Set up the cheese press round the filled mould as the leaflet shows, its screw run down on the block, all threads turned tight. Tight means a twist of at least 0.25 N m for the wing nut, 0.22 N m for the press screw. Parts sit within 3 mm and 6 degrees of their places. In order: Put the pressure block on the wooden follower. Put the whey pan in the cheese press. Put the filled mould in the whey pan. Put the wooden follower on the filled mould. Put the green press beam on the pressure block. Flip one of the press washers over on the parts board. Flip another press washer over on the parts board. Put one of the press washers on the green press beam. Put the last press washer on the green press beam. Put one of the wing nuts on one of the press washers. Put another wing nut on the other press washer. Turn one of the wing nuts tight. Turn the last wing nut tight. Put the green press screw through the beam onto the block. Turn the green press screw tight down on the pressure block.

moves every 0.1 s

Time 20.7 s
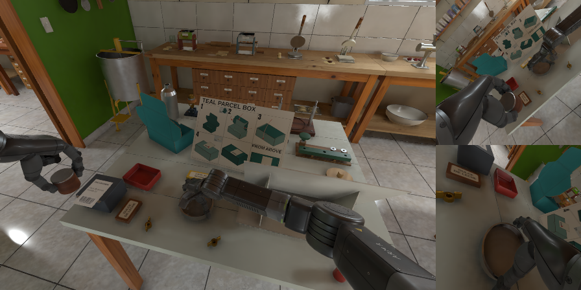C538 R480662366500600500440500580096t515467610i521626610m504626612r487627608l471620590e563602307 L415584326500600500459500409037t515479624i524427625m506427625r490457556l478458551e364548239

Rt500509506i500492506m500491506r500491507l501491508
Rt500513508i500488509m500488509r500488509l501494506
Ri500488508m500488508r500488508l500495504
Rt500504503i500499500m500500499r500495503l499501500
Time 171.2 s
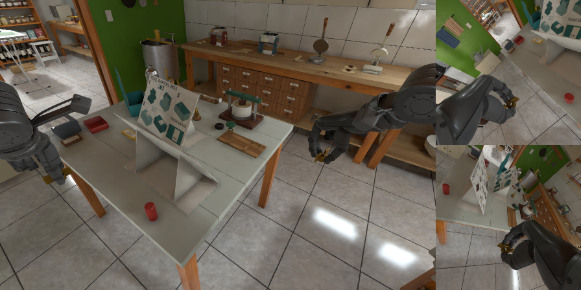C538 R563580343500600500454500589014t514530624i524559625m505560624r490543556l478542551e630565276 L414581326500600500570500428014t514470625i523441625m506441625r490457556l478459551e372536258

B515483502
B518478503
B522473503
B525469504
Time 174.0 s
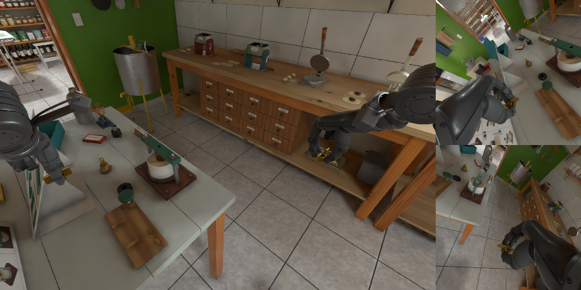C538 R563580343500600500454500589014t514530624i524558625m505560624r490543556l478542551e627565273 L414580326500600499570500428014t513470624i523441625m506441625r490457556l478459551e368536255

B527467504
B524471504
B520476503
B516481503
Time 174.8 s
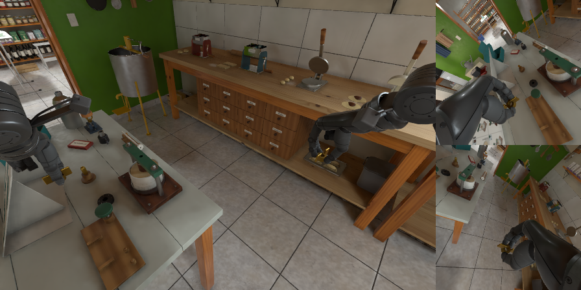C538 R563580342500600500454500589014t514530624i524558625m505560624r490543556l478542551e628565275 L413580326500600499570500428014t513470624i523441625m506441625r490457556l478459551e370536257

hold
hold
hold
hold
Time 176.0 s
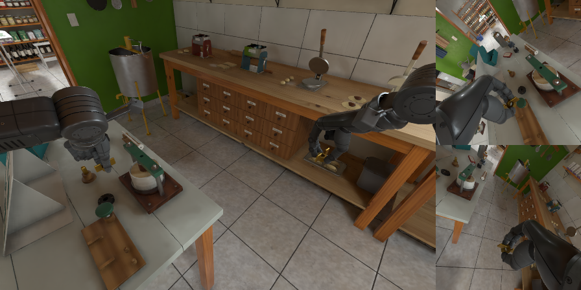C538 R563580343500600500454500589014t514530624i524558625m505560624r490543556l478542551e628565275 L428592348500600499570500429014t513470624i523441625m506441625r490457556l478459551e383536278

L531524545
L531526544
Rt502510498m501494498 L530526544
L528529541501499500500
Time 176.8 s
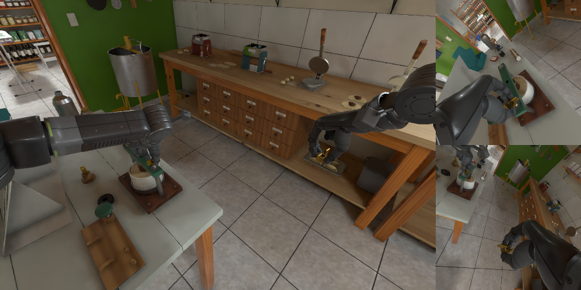C538 R563580342500600500454500589014t514530624i524558625m507560625r490543556l478542551e628565275 L446615374499600499572500430014t513470624i523441625m506441625r490457556l478459551e410547301

Lt501487497i499508498m500505498
hold
hold
Lt502486496
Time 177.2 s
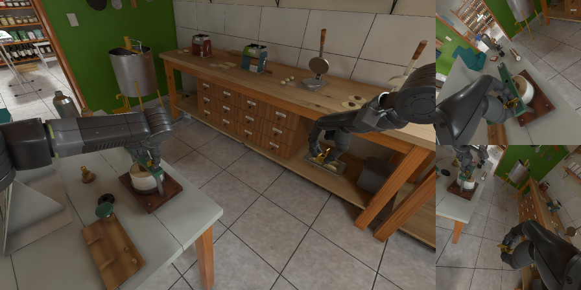C538 R563580342500600500454500589014t514530624i524558625m507560625r490543556l478542551e628565275 L447615375499600500572500430014t513470625i524442626m506441625r490457556l478459551e410548302

L499500500
L496501501
L495502501501500499500
L495502501
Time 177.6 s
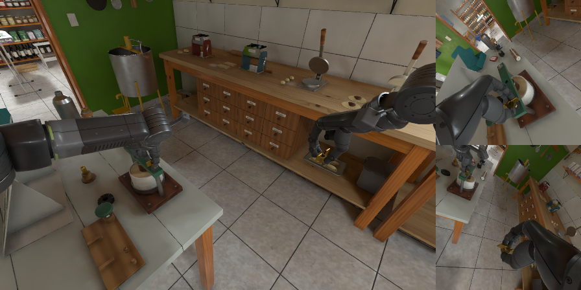C538 R563580342500600500454500589014t514530624i524558625m507560625r490543556l478542551e628565275 L445616375500600501572500430014t513470625i524442626m506440625r490457556l478459551e410549301

L497504500
Rt502511497 L498505499
L499505499t503485496
L500504499t503484496i499508497m500506498
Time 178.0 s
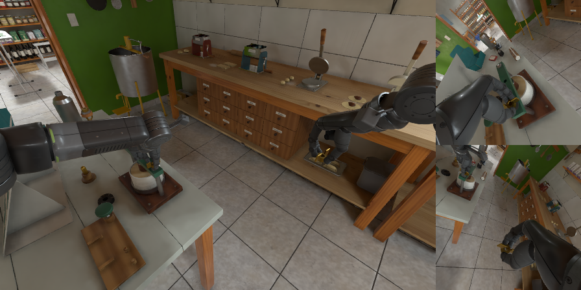C538 R563580342500600500454500589014t515530624i524558625m507560625r490543556l478542551e628565275 L445618376500600501572500430014t513470625i524442626m507440625r490457556l478459551e409550302

hold
Lt503483495m499507497
Lt503481494i498509497
Lm499508497
L499500499500502500500
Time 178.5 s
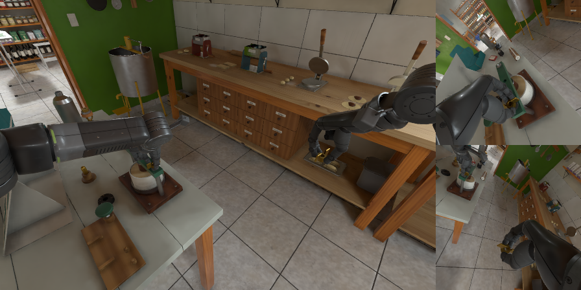C538 R563580343500600500454500589014t515530624i524558625m507560625r490543556l478542551e628565275 L445619376500600501572500430014t513470625i524442626m506441625r490457556l478459551e410550302

L498500499499521500500t504481494i498509496
L498500500499543500500e469497483
L499500499499557500500
L499500499500558500500t501484496i498508498m500504498e468496478
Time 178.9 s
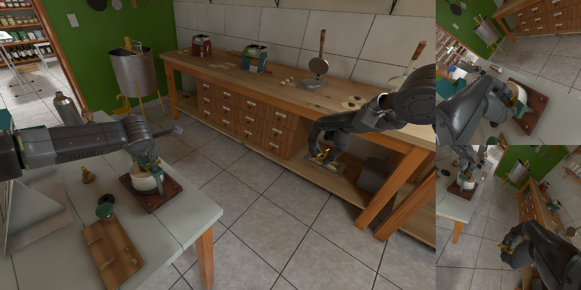C538 R563580343500600500454500589014t515530624i524558625m507560625r490543556l478542551e628565275 L445619376499600499522499402013t517470625i524442625m506443625r490457556l478459551e400550297

L499500499501540499500t498494498i499503499m500501499
L499500500501518499500t497501500i500501500m500499500
Lt497502500i500499500m500498501
Lt497502500i500499500m500497501
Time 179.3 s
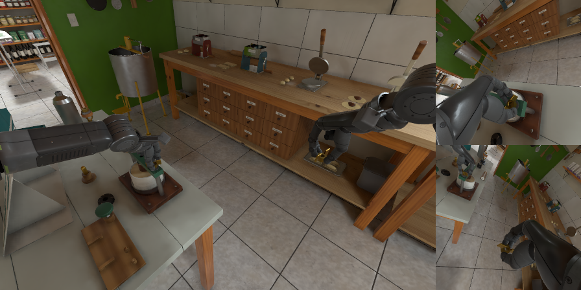C538 R563580343500600500454500589014t515530624i524558625m507560625r490543556l478542551e628565275 L445619376500600499496499400017t516472625i524440626m506441625r490457556l478459551e395549293

Ri500496499 L499499499t499502499i500497499m500497500
Lt499504500i500494500m500493500r500501501l500500501
Lt500504500i500493500m500493500r500502504l500501504
Lt500501500l501503504
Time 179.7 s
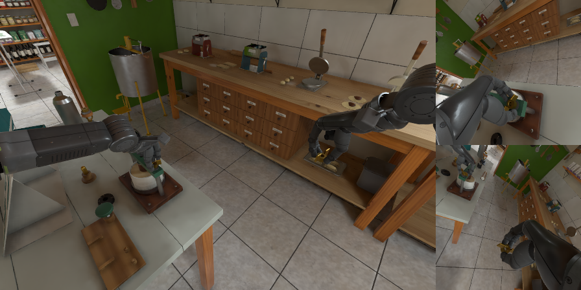C538 R563580342500600500454500589014t515530624i524559625m507560625r490543556l478542551e628565275 L445619376500600499496499400027t515476625i524434625m506434625r490459558l478459553e395549293

Lm501497500r500501507l501502505
L499499499i500498500r500501505l500500503
L490499502t500505500i500493500m500493500r500500504l500500503
L480499507500498500500t500510500i500488500m500488500r500500502
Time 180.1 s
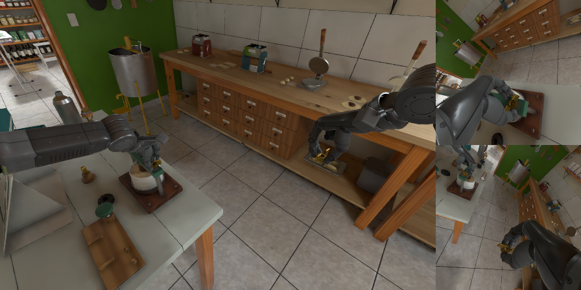C538 R563580342500600500454500589014t515530624i525559625m507560625r490543556l478542551e628565275 L444619376500600500496500400030t515476625i524431625m506431625r490460564l478461557e394550292

L481499518r500500502l500500502e505500503
L491499528500498500500l501500502
L508499530500498500500t500502500
L521500523501497500500
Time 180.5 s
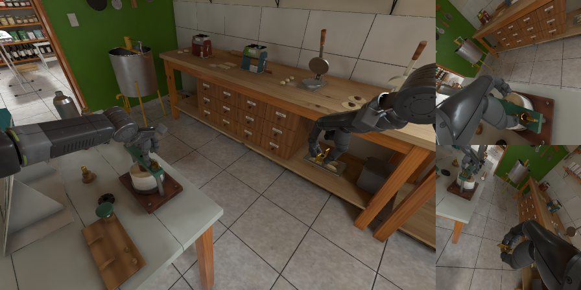C538 R563580343500600500454500589014t515530624i525559625m507560625r490543556l478542551e629565275 L441619386500600499499499400053t514489625i524421625m506421625r490460566l479461559e400551296

L529499509t501497499
L529499495501498500500t503496500
L522499479500497500500t506497500
L511500469t507499500e490489493
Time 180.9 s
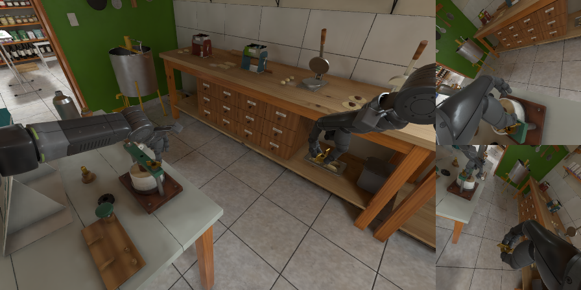C538 R563580342500600500454500589014t515530624i525559625m507560625r490543556l478542551e628565275 L451619384500600499503499400047t513482624i524421625m506420625r490459566l479461560e405551299

L493501469500497500500t506502500e480490487
L478501475500497500500
L468500490500497500500t501504501
L467501504500498500500t498504501
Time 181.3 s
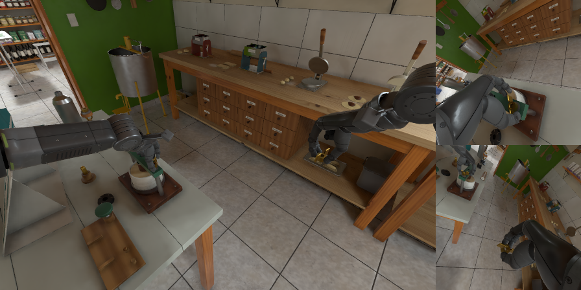C538 R563580342500600500454500589014t515530624i525559625m507560625r490543556l478542551e628565275 L443619378500600500507500400050t521485624i524421625m506420625r490459566l479461560e397548294

L476500519500498500500t496503500
L489500527500498500500t495501500
L505499528500498500500t494499500
L518499522501498500500t495496500
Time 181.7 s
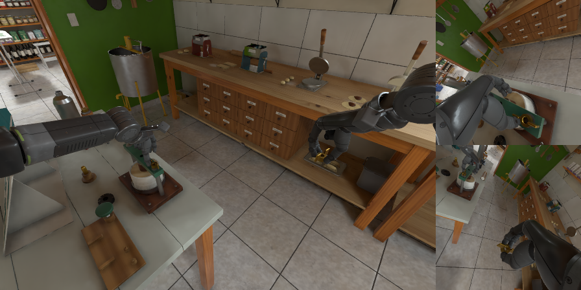C538 R563580343500600500454500589014t515530624i525559625m507560625r490543556l478542551e628565275 L441619388500600499509499400056t514492625i524421625m506420625r490459566l479461560e401551297

L527499509501498500500t497494500e523498513
L529499495501498500500t501492500
L523498480501498500500t505493500
L513500470500497500500t507497500
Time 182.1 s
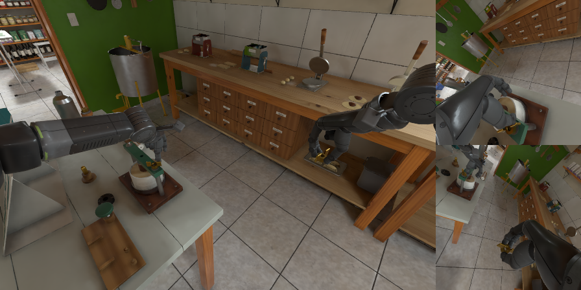C538 R563580342500600500454500589014t515530624i525559625m507560625r490543556l478542551e628565275 L450619385500600500512500401046t511481624i524421625m506420625r490459566l479461560e407549300

L496501468t507501500
L482502472500497500500t505503500
L471501485500497500500t502505500
L468500501500498500500t500505500e488499492
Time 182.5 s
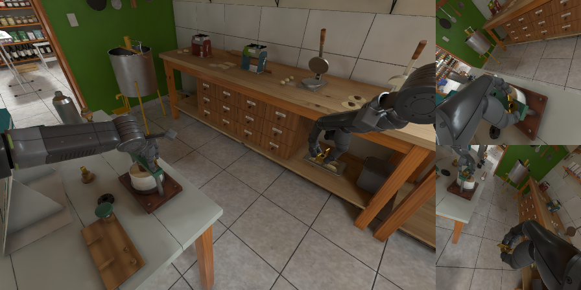C538 R563580342500600500454500589014t515530624i525559625m507560625r490543556l478542551e628565275 L443619377500600500516500401047t520483624i524421625m506420625r490459566l479461560e398548295

L474499516500498500500t497505500
L484499526500498500500t495503500
L501499528500498500500t494500500
L515499524500498500500t495497500
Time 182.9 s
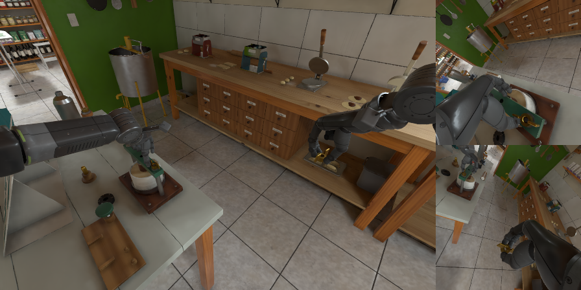C538 R563580343500600500454500589014t515530624i525559625m507560625r490543556l478542551e628565275 L439620387500600499519499402056t514491624i524421625m506420625r490459566l479461560e401550297

L526499512501498500500t498495500
L530499498501498500500t501493501e517498509
L525499483501498500500e505493502
L517499472500497500500t507497501e495489496
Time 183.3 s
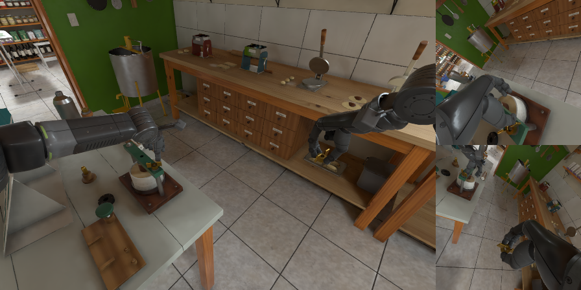C538 R563580342500600500454500589014t515530624i525559625m507560625r490543556l478542551e629565275 L448619387500600500521500402047t510483624i524421625m506420625r490459566l479461560e408550300

L500501467t507501500
L485501470500497500500t505503500
L472500483t502504500
L467500498500498500500t499504500
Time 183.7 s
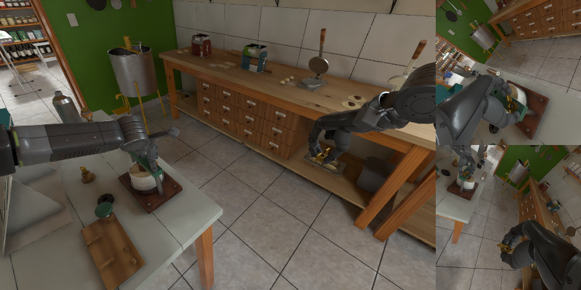C538 R563580342500600500454500589014t515530624i525559625m507560625r490543556l478542551e628565275 L443619377500600500525500403048t520484625i524421625m506420625r490459566l479461560e400547296

L471500513500498500500t497504500
L481500524500498500500t495503500
L498499529500498500500t495500500
L512499526500498500500t496497500e528505517
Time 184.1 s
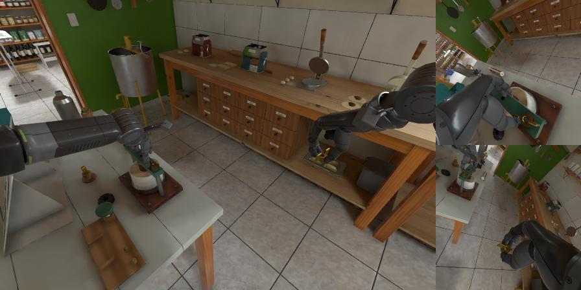C538 R563580343500600500454500589014t515530624i525559625m507560625r490543556l478542551e628565275 L438620386500600499528499404056t514491625i524421625m506420625r490459566l479461560e402549297

L524499515501498500500t498495500e528501516
L529499502501497500500t501493500
L527499486
L520499474500498500500t506497500
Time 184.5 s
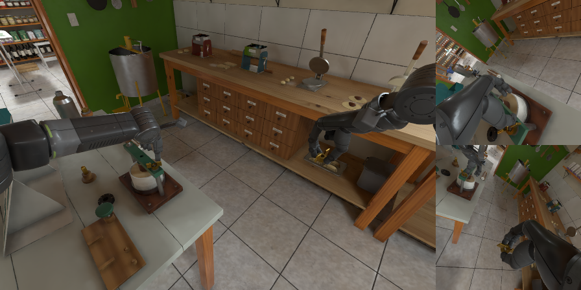C538 R563580342500600500454500589014t515530624i525559625m507560625r490543556l478542551e628565275 L448620386500600499530499405047t511482624i524421625m506420625r490459566l479461560e409549301

L503501468500497500500t506500500
L488501469t504503500
L475500481500497500500t502504500e480493488
L470499495t500504500
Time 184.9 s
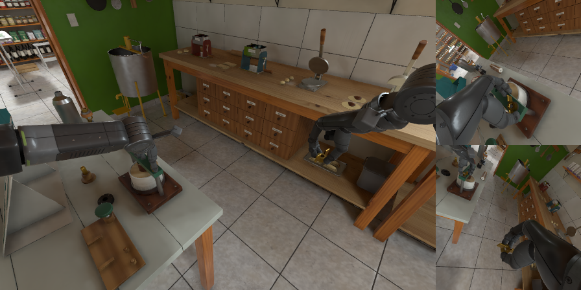C538 R563580342500600500454500589014t515530624i525559625m507560625r490543556l478542551e628565275 L443620377500600500534500406048t519484624i524421625m506420625r490459566l479461560e402547297

L479499502500499500500t497504500
L489500502t495503500
L497499500t495501500
Lt494499500
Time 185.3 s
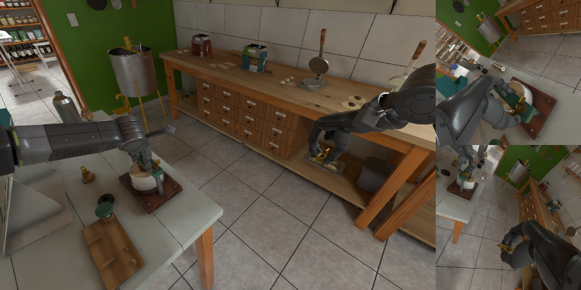C538 R563580342500600500454500589014t515530624i525559625m507560625r490543556l478542551e628565275 L439620378500600499535500406053t518489624i524421625m506420625r490459566l479461560e400547296

hold
L501499498t495497500
L506498495t496496500
L511498493
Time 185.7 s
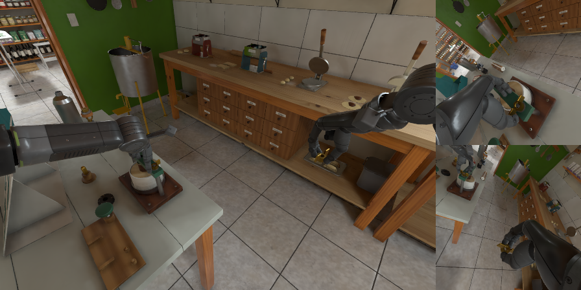C538 R563580342500600500454500589014t515530624i525559625m507560625r490543556l478542551e628565275 L441620377500600500535500406051t513486624i524421625m506420625r490459566l479461560e400547296

L514498492
L513498493t502500500
hold
hold
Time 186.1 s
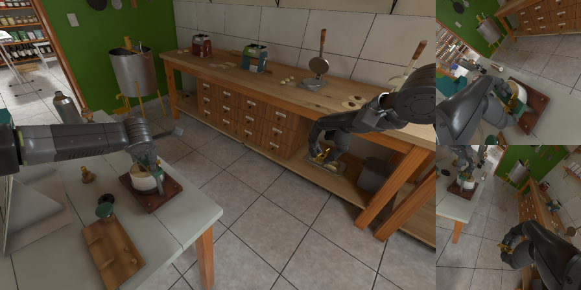C538 R563580342500600500454500589014t515530624i525559625m507560625r490543556l478542551e628565275 L445620375500600500535500406050t514486624i524421625m506420625r490459566l479461560e401546297

hold
Lt501495500i500505500m500505500
hold
Li500505500m500505500
Lt500496500i500505500m500505500
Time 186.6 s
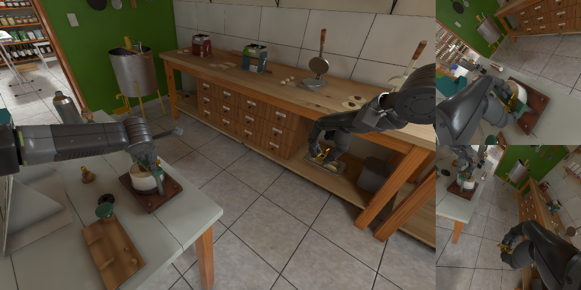C538 R563580342500600500454500589014t515530624i525559625m507560625r490543556l478542551e628565275 L445620375500600500535500406041t515481625i524426625m506426625r490459566l479461560e401546297

Lt500496500i500505500m500505500
Lt500496500i500505500m500505500
Lt500496500i500505500m500505500
Lt500495500i500505500m500505500
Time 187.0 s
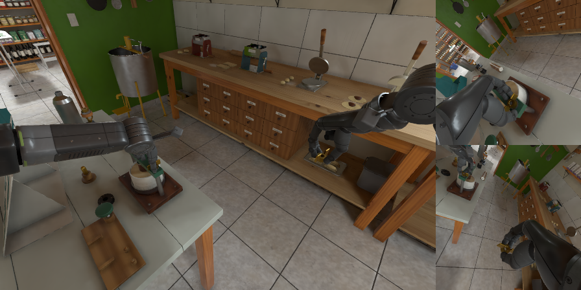C538 R563580342500600500454500589014t515530624i525559625m507560625r490543556l478542551e628565275 L445620375500600500534500406029t515476625i524432625m506432625r490459566l479461560e401546297

Lt500495500i500505500m500505500
Lt500495500i500505500m500505500
Lt500495500i500505500m500505500
Lt500495500i500505500m500505500
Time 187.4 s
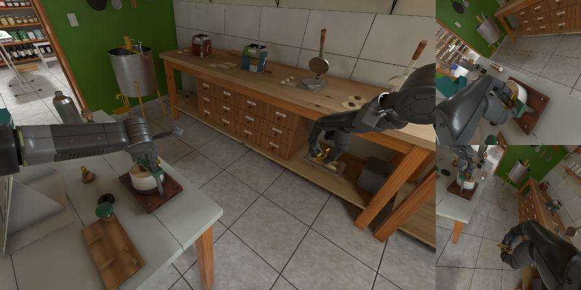C538 R563580342500600500454500589014t515530624i525559625m507560625r490543556l478542551e628565275 L445620375500600500534500406019t515471625i524437626m506438625r490459566l479461560e401546297

Lt500495500i500506500m500505500
Lt500500499i500501500m500505500
Lt501489497i499506498m500505498l500500499
Lt502477492i497511496m499509495r500500497l500500498
Lt502474491i497512495m499510494l501500497
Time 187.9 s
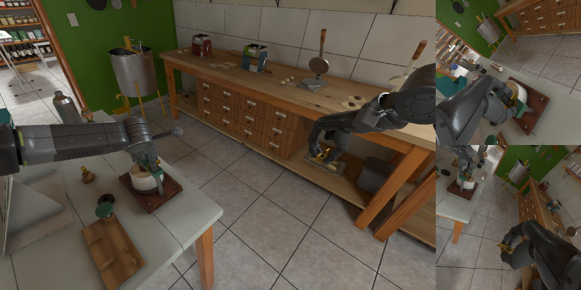C538 R563580342500600500454500589014t515530624i525559625m507560625r490543556l478542551e628565275 L445620375500600500535500406013t515469624i524440626m506441625r490460565l479461559e401546297

Lt502478492i498511496m499509495r500500497
L499499499500508500500t502478492i498512495m500510495r500500497l501500497
L499499499500525500500r500500497
L499499499501538500500r500500497l500500498e479502486
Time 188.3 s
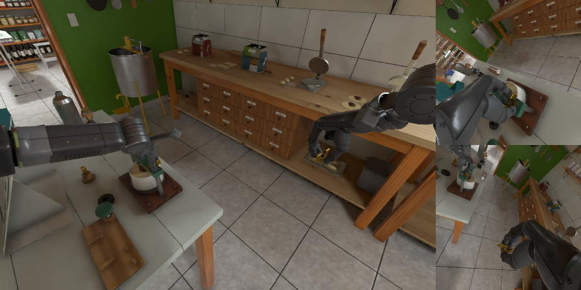C538 R563580342500600500454500589014t515530624i525559625m507560625r490543556l478542551e628565275 L445620375499600499521499402012t515468624i524440625m506442625r490460561l479461555e399547295

L499499498501541499500i498512496r500500497l500500498e483499488
L499499498500540500500t501477491i497513495l500500498
L500499498500537500500t501474490i497515495m500512495r500499498l500499498
L500499499500535500500t501472488i497517493m499513493
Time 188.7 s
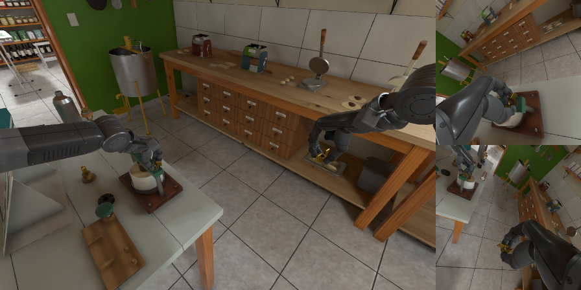C538 R563580342500600500454500589014t515530624i525559625m507560625r490543556l478542551e628565275 L445620375499600500467500406012t516467624i524439626m506441625r490460558l479461553e393548291

L500499499500534499500t501471487i497518493m499514493r499499498l500499499
L500499498500536500500t500473489i497516494m499512494r499499498l500499499e500534501
L500499498500539500500t501472488i496517493m500512494e507541505
L500499498500533500500t500471487i496518493r500498499l500499499
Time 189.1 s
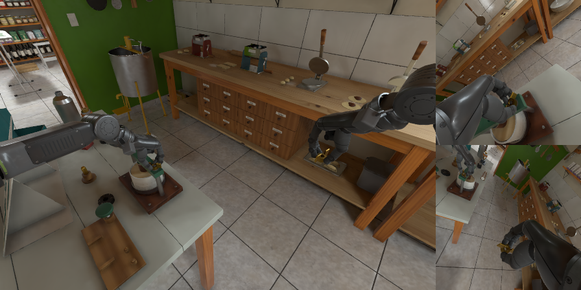C538 R563580342500600500454500589014t515530624i525559625m507560625r490543556l478542551e629565275 L445620375499600500426499432011t518467624i524439626m505443624r490458556l478459551e393560291

L500499497500522500500
L501499497500514500500t497471487i497520492
L501499496500512500500
L501499496500510500500t495471488i498521492m501510495
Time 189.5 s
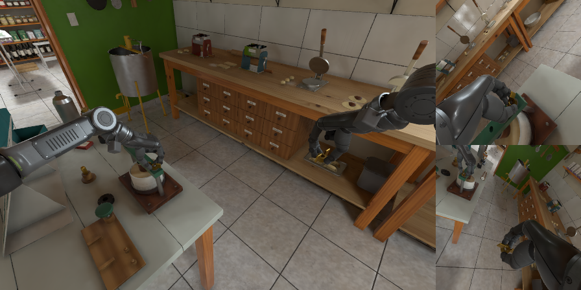C538 R563580342500600500454500589014t515530624i525559625m507560625r490543556l478542551e629565274 L445620375501600500412501452011t521466624i522437626m505444624r490457556l478458551e397564293

L501499496500507501500t494472488
L501499496500505501500
L501499496500505501500t492471488m500509495
hold
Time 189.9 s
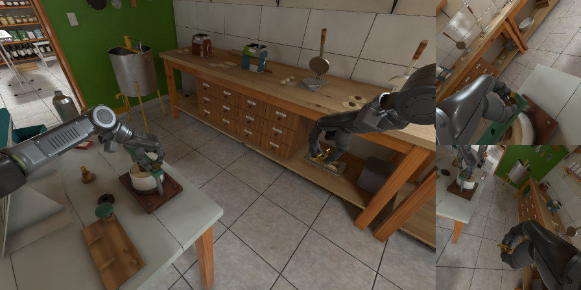C538 R563580342500600500454500589014t515530624i525559625m507560625r490543556l478542551e629565274 L445620375501600501409501458011t520467624i523437626m506444624r490457556l478458551e398565294

L501499495499504501500
L501499495499505501500
L501499495499505501500
L501499495500505501500
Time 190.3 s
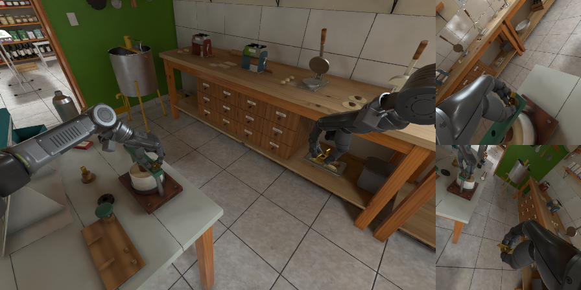C538 R563580342500600500454500589014t515530624i525559625m507560625r490543556l478542551e629565274 L445620375500600501408501462010t515466624i523437626m506444624r490457556l478458551e399565294

L501499495500505501500
L501499495499505501500
L501499495499505501500
hold
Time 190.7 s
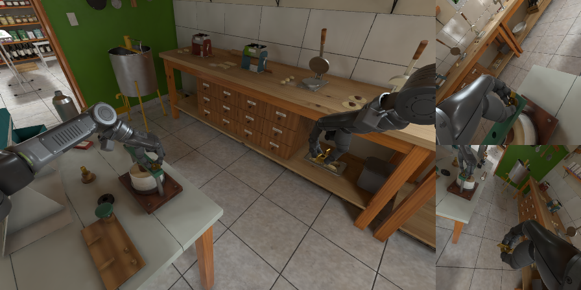C538 R563580342500600500454500589014t515530624i525559625m507560625r490543556l478542551e629565274 L445620375500600501406500467010t515466624i523437626m506444624r490457556l478458551e401565295

L501499495500504501500
L501499495500505501500
L500499495499505501500
L501499495499505501500t496472488m500508496
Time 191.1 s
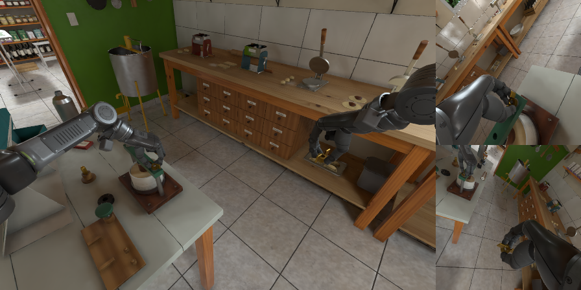C538 R563580342500600500454500589014t515530624i525559625m507560625r490543556l478542551e629565274 L445620375500600501405501470010t516466624i523437626m506444624r490457556l478458551e402566296

Rt501512497i499496499m499493497 L500498498500500500500
hold
hold
hold
